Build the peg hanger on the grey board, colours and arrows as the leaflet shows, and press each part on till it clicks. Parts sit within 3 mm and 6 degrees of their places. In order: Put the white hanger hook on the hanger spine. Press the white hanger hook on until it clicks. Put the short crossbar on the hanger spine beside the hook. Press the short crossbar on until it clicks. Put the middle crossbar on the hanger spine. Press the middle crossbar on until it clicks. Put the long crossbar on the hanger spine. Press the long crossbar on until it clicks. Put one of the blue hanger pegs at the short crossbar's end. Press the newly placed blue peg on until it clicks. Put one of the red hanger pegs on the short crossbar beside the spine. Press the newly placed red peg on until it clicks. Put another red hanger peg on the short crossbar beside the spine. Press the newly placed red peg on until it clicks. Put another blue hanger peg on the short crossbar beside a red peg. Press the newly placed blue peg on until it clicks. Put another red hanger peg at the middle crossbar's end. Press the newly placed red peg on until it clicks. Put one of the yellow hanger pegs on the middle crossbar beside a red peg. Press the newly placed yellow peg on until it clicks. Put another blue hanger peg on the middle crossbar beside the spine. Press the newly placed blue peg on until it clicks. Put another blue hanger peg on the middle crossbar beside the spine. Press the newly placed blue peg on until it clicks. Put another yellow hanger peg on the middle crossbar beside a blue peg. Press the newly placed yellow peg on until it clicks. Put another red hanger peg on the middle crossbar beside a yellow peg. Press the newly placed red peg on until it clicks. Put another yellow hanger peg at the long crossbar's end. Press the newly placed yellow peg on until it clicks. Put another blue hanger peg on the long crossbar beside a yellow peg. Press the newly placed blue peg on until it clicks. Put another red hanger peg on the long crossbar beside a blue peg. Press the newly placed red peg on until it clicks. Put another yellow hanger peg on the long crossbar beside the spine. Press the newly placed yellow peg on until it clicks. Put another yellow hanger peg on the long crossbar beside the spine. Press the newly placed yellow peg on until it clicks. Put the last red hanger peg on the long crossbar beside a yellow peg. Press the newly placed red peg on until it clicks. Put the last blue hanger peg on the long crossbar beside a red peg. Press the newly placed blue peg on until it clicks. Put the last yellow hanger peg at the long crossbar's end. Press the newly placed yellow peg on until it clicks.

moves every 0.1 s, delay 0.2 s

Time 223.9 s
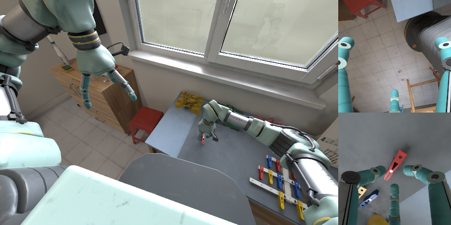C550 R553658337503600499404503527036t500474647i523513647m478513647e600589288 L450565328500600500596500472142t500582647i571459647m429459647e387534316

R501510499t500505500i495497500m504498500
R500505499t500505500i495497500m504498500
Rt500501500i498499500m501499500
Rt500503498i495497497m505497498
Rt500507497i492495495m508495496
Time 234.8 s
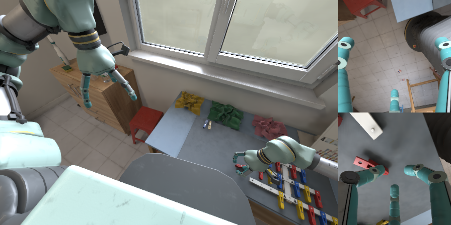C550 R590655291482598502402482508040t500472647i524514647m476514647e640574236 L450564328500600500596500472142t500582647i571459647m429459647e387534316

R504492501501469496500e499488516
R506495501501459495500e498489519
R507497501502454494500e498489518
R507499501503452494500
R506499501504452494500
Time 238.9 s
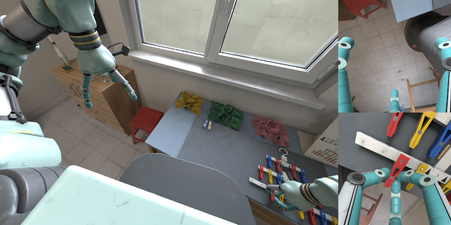C550 R618658260493600504585509448011t500482646i508508643m491508644e642558205 L450564328500600500596500472142t500582647i571459647m429459647e387534317

hold
hold
R499503499500500499500
R499507499
R499509500
R500507500
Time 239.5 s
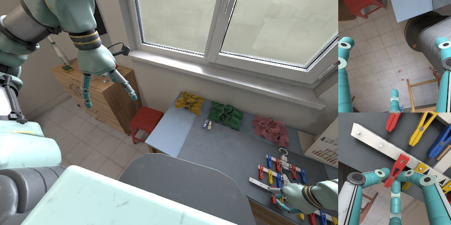C550 R619659259492600504587509451011t500482646i508508643m491508644e642558204 L450565328500600500596500472142t500582647i571459647m429459647e387534316

R500504500
hold
R499499499
hold
hold
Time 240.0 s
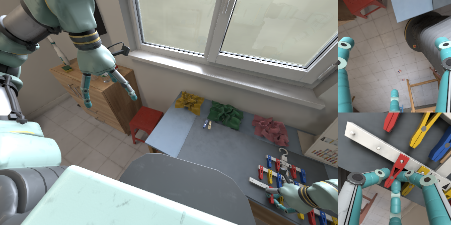C550 R619663259493600504587508452011t500482646i508508643m491508644e643559206 L450565328500600500596500472142t500582647i571459647m429459647e387534316

hold
R499499499t500506497i498496498m502497498
R499500498t500502499i499499499m501499499
R498498497t500499500i501500500m499500500
R498495496t500498500i502501500m498501500
R499485497t500497500i503502500m497502500
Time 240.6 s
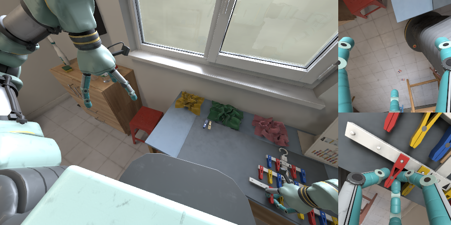C550 R619663259493600504587508452012t500482646i508508643m491508644e643559206 L450565328500600500596500472142t500582647i571459647m429459647e387534316

R502478499499500497500t500496499i504502500m496502500
R511480506494500490500t500492500i511504502m490504502
R520489511489500482500t500494501i512504503m489504503
R521498512489500482500t500496501i510503503
R515502509492500486500i506502501m494502501
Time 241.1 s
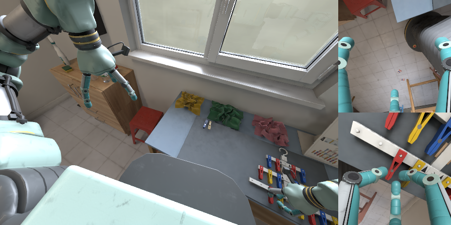C550 R620657259497600502587504451023t500476646i513511644m486511644e642558204 L450564328500600500596500472142t500582647i571459647m429459647e387534317

R507507504
R502511500i502500500
R500514498500500499500
R501516497
Rt500496502
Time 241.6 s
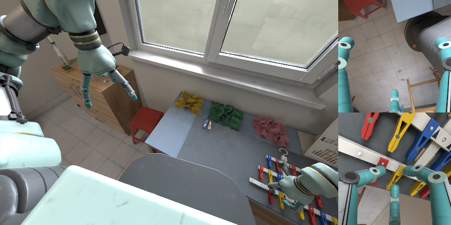C550 R626658262514599491586483452037t500474646i523514646m476514646e644560215 L450565328500600500596500472142t500582647i571459647m429459647e387534316

Rt500493504
R506512495t500490505
Rt500488506
Rt500486507
R506510495t500491506i499500501m501499501
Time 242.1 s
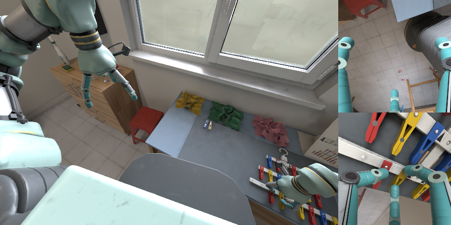C550 R627660263514599493586484452034t500479642i524513646m476514646e645560216 L450565329500600500596500472142t500582647i571459647m429459647e389534317

R505501495t500494504i497498499m503498499
R504492497t500498502i492495497m508495497
R496485508t500504499i488493495m511493495
R484480524500501500500
R469483544501500502500t500497502i506503503m495503503e499499549
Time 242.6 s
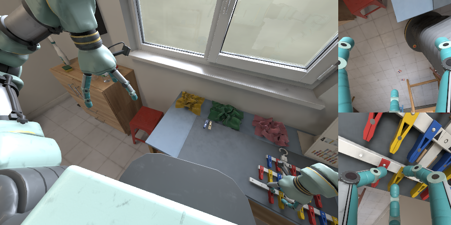C550 R627658263514599492586484452033t500475645i521512645m479512645e644560215 L450565329500600500596500472142t500582647i571459647m429459647e388534317

R460490557502500503500
R456496565502500503500
R455499566502501503500
R455499566502501504500i501501500
R455499565502501504500
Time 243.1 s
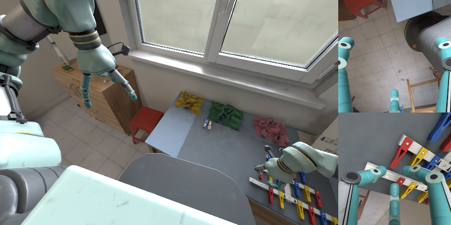C550 R614653282512599493586487452033t500474647i521512647m479512646e642560235 L450564328500600500596500472142t500582647i571459647m429459647e387534316

R456498565503500504500
R455499565503500504500
R455499566503500504500
R455499566502501504500
R456498566503501503500
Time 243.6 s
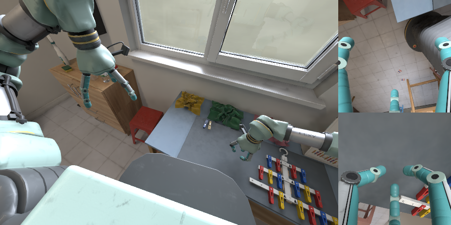C550 R594653311506600496587493450035t500474647i522513647m478513647e631565264 L450564328500600500596500472142t500582647i571459647m429459647e387534316

R457499566503501503500
R457501565503500503500
R457504564503500504500
R463509554503500503500
R471513542503500503500
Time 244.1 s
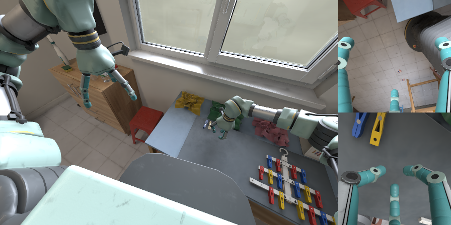C550 R575653341501600499586499449035t500474647i522513647m478513647e611569288 L450564328500600500596500472142t500582647i571459647m429459647e387534316

R484510524
hold
hold
hold
hold
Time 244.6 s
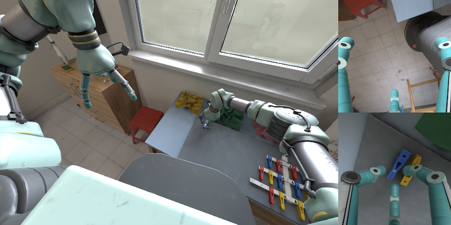C550 R563658359497600501586503449035t500474647i522513647m478513647e594574298 L450564328500600500596500472142t500582647i571459647m429459647e388534315

R500499499
hold
R500501499t500503499i497499499m503498499
R501503498t500506498i493496497m507496497
R501505498t500502499i498499499m502499499
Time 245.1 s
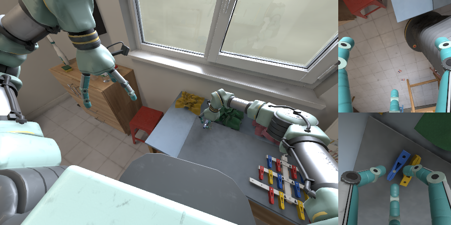C550 R563658359497600502586504449035t500474647i522513647m478513647e594574298 L450564328500600500596500472142t500582647i571459647m429459647e387534315

R501505499t500504499i496497499m505497499
R500503499t500499501i501501501m499501501
Rt500503499i497498499m503498499
R499499499t500498501i502501501m497502501
R498499499t500499501i503501502
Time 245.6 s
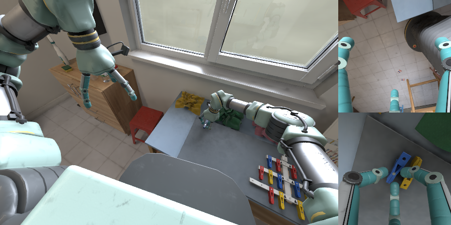C550 R563660359497600502586503449025t500479645i518510645m483510645e593576298 L450564328500600500596500472142t500582647i571459647m429459647e387534316

R498499500
R499500499i502501501
R500502499
R500504499
R500505499
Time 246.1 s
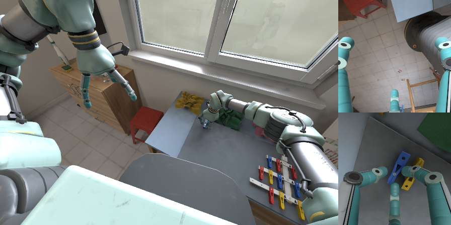C550 R562660360497600502586503449029t500477647i520511647m480511646e592576298 L450564328500600500596500472142t500582647i571459647m429459647e387534316

R500504499
R501503498
hold
hold
hold
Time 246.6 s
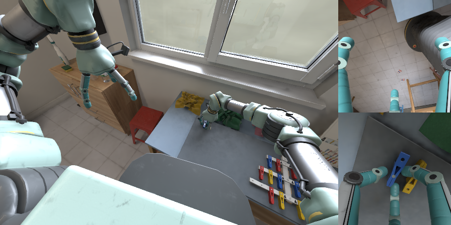C550 R562662360497600502586504450029t500477647i520510646m480512646e591577299 L450564328500600500596500472142t500582647i571459647m429459647e387534316

hold
Rt500504500i497499500m503498500
Rt500505500i496498500
Rt500505500m503498500
Rt500504500i496498500m504498500
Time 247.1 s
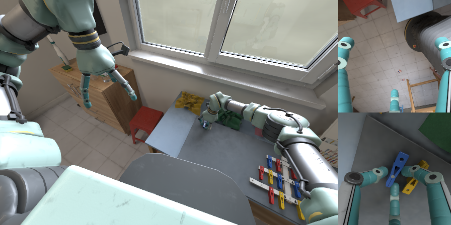C550 R562663360497600502586503449027t500479647i519510646m481511646e591578298 L450564328500600500596500472142t500582647i571459647m429459647e387534316

Rt500501500i499500500m501500500
Rt500504498i495497498m504497498
Rt500507496i491495495m508495496
Rt500509496i489494495m509494495
Rt500508496i493495496
Rt500509496i497494498m505493497
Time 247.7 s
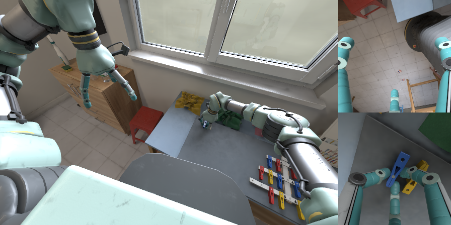C550 R562663359497600502586503449018t500483646i514509646m485510646e591578298 L450564328500600500596500472142t500582647i571459647m429459647e387534315

Ri496495497m504495497
hold
R500498499
R500496499
R500494499
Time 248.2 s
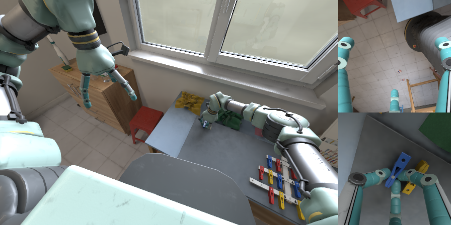C550 R562663360497600502586504449012t500483646i509509644m490509644e591578298 L450564328500600500596500472142t500582647i571459647m429459647e387534315

R501488498
R502483496
R507478486
R514478472
R523484454500501501500
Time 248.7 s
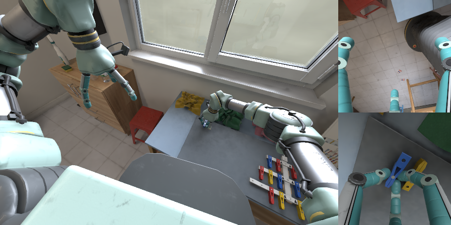C550 R562660359497600502586504449012t500483646i509509644m490509643e593576298 L450564328500600500596500472142t500582647i571459647m429459647e387534315

R529492441500502501500
R533498433500502501500
R534499431500502501500
R533499432500502501500
R533499432500502501500
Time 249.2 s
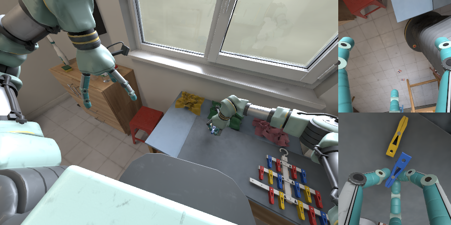C550 R572654340497600503585504448012t500483646i509509644m490509643e613570285 L450564328500600500596500472142t500582647i571459647m429459647e387534316

R533499432500502501500
R533499431
R533499432500501501500
R533499432500502501500
R533499432500502501500
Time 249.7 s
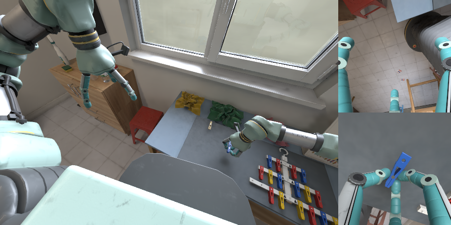C550 R586654310495600504584506446012t500483646i509509644m490509643e633568260 L450564328500600500596500472142t500582647i571459647m429459647e387534316

R532499433500502501500
R532502433500502501500
R532506435500502501500
R528511442
R522513455500501501500
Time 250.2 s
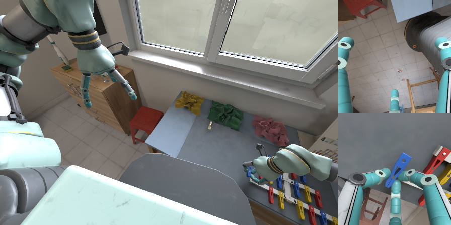C550 R601654281494600505582508443012t500483646i509509644m490509643e643564228 L450564328500600500596500472142t500582647i571459647m429459647e387534316

R512510473
hold
hold
hold
hold
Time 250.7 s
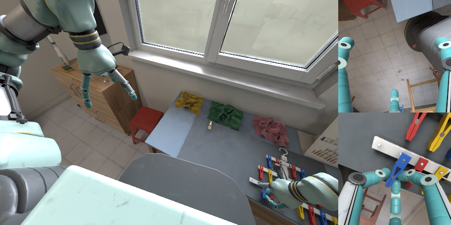C550 R609659263492600505581509442012t500483646i509509644m490509643e643561210 L450564329500600500596500472142t500582647i571459647m429459647e387534317

R500500500501494499500
R500502500502488498500
R500505501501488499500
R499506501
R499507501500498500500
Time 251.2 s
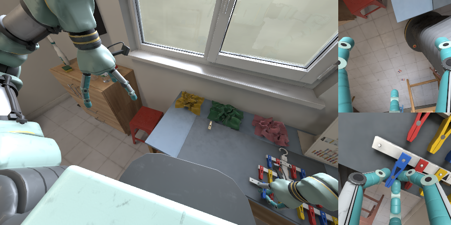C550 R610659263493600505585508447012t500483646i509509644m490509643e643561210 L450564328500600500596500472142t500582647i571459647m429459647e387534316

R499506499
hold
hold
hold
R499500499t500507497i498495498m503496498
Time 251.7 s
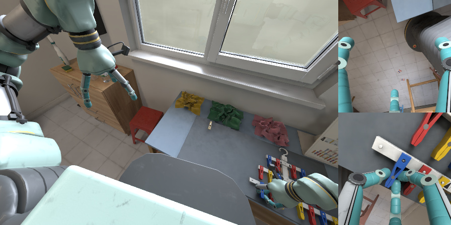C550 R610663263493600505588508452012t500483646i509509644m490509643e643562211 L450564328500600500596500472142t500582647i571459647m429459647e387534316

R499500498t500502499i499498499m501499499
R499499497t500499500i501500500m499500500
R499495497t500498500i502501500m498501500
R499484497t500497500i503502500m497502500
R501476500499500497500t500496499i504502500m496502500
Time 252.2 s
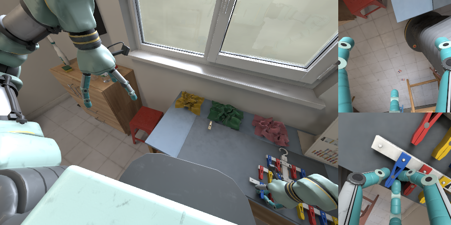C550 R610663263493600505588508452014t500482647i510509644m490509643e643563211 L450564328500600500596500472142t500582647i571459647m429459647e387534316

R511478506494500490500t500492500i510504502m490504502
R521488513489500482500i510503502m490503502e502503538
R522497514488500482500i509503502m491503502
R516502510492500486500
R508508504496500493500i503501501m497501501
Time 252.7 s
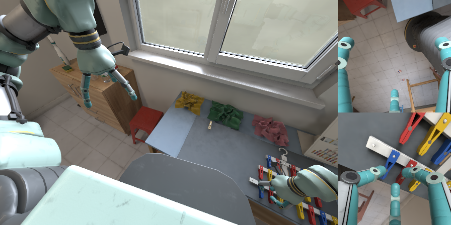C550 R614656265506600497588493452033t500473646i520513645m480513645e643561214 L450564329500600500596500472142t500582647i571459647m429459647e387534317

R503512500i502500501
R500514498m499500501
R501515498t500498501
R503514497t500496502
Rt500493504
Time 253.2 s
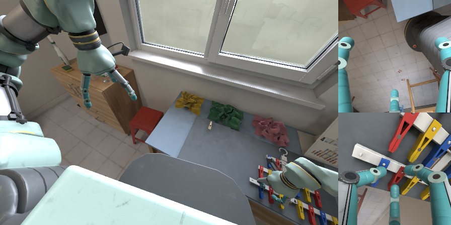C550 R618659267515599493587484453036t500476644i524514647m476514646e644563223 L450565328500600500596500472142t500582647i571459647m429459647e388534316

R505511496t500490506
Rt500488507
Rt500486507
R506509495t500491506i498499500m502499500
R506501496498501498500t500495503i495497498m504497498
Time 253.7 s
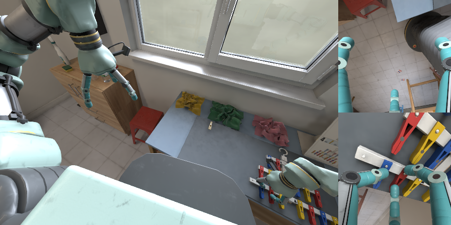C550 R618659268514599493587485453035t500480643i524514647m476514647e644564223 L450565329500600500596500472142t500582647i571459647m429459647e389534317

R505492498498503498500t500499502i491495497m509495497
R499485508499511499500t500504499i489493495m511493495
R490480522500521500500t500498501i503502501m498501501
R479483538501535501500
R473490550502545501500
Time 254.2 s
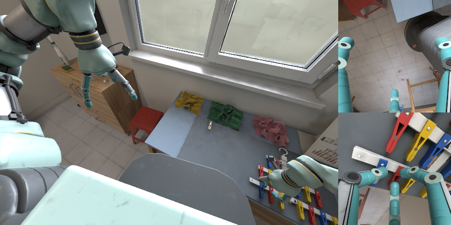C550 R617656269513599491583484447021t500479645i515508643m485509643e643563223 L450564329500600500596500472142t500582647i571459647m429459647e387534316

R470497556502552501500
R470499558503553502500
R470499558504554501500
R470498557505553501500
R470499557504553500500e479518544
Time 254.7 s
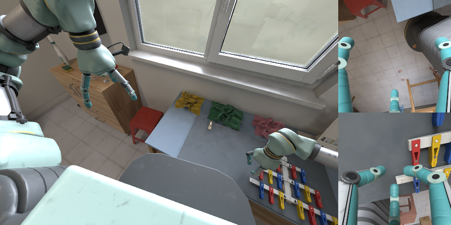C550 R605653291503599488528487405035t500474646i522513646m478513646e640568242 L450565328500600500596500472142t500582647i571459647m429459647e387534316

R470499557504553499500
R470499558504554498500
R470499557504554498500
R470499557504554497500
R470498557503553497500
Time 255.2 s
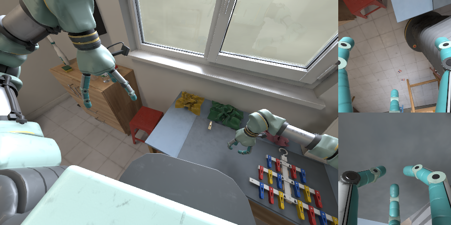C550 R592653318497600494449493414035t500474646i522513646m478513646e630576261 L450565328500600500596500472142t500582647i571459647m429459647e387534316

R469498557503553496500
R470499557502553496500
R469502557501554496500
R470505556501552496500
R474510548501545497500e439503541
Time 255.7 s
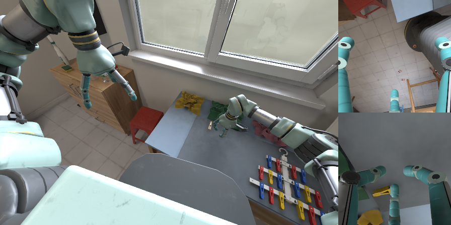C550 R579653344500600499402499480035t500474646i522513646m478513646e613584280 L450565328500600500596500472142t500582647i571459647m429459647e387534316

R480512537501535497500
R490509521501521498500
R496504509
hold
R501498499501500500500
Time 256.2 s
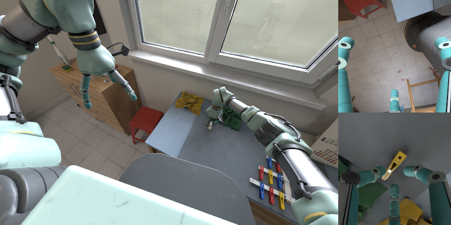C550 R569658362503600498407504536035t500474646i522513646m478513646e590585296 L450565328500600500596500472142t500582647i571459647m429459647e387534315

hold
R501499498500501500500t500504500i497498500m503499500
R502505498500503500500t500508500i494496500m506497500
R503511497500506500500t500503499i496497499m504498499
R503513497t500502500i498499500m501499500
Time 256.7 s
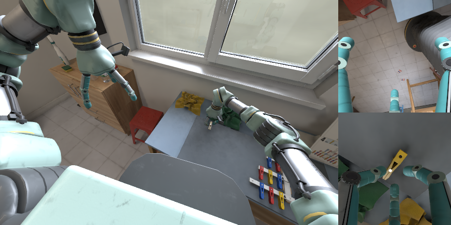C550 R570658362503600499407504537033t500476646i521513646m479512646e589586297 L450565328500600500596500472142t500582647i571459647m429459647e387534316

R502510497t500504500i497498500m503498500
R501505498t500499501
Ri497498501m503498501
Rt500501500i499500500m500499500
Rt500507498i495498498m504498498
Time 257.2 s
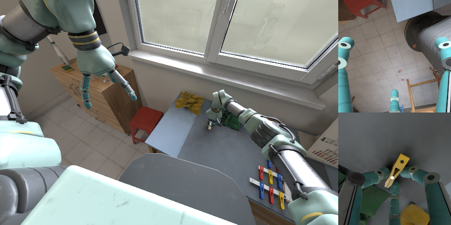C550 R570663362503600498409504542022t500480647i516509646m484510646e587588296 L450565328500600500596500472142t500582647i571459647m429459647e387534315

R501497498t500511496i491495495m508495495
R501494498t500510496i490494495m510494495
R501488498i493494496m507494496
R501482497500499500500t500509496i497494498m503495498
R504478488500490500500t500510496i500494499m500495499
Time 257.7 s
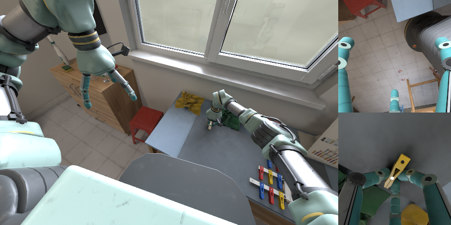C550 R570662362503600498409504542012t500482646i509508644m490508644e588588296 L450565328500600500596500472142t500582647i571459647m429459647e387534315

R508478476500479500500i501494499
R514484460500464500500
R517491449500454499500
R519497442500448499500i500493499m499494499
R519499440499446499500
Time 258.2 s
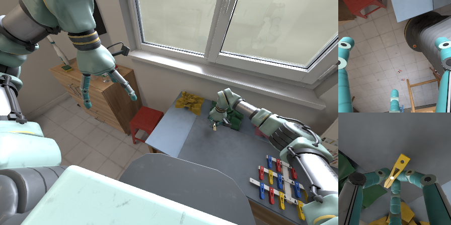C550 R574654353504600500401504513011t500482646i509508644m491508644e599584291 L450565328500600500596500472142t500582647i571459647m429459647e387534315

R519499441499446500500
R519499441499446500500
R520499441500446500500i502493498m498494499
R520499441500446500500
R520499441501446500500
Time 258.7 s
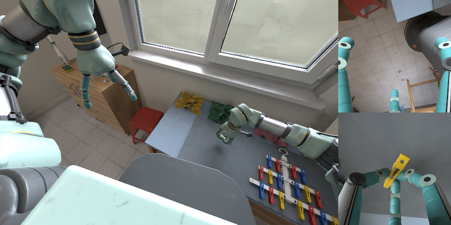C550 R582654327504600504424506436011t500482647i509508644m491507644e621579274 L450565328500600500596500472142t500582647i571459647m429459647e387534316

R519499441501446500500i502493500m497493500
R519499441501445500500
R519499442500445500500
R520499442500446500500
R519499442501446500500
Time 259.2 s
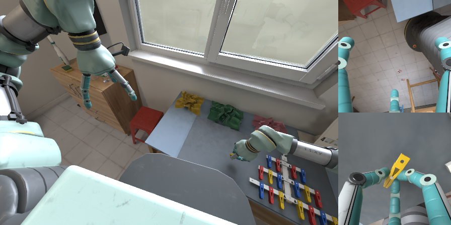C550 R590654301500600507498507400012t500482647i509508644m490507644e636572252 L450565328500600500596500472142t500582647i571459647m429459647e387534316

R519502442501446500500e513481448
R519505444501447500500
R516510451500454501500
R513513461500464501500
R507510477500478501500
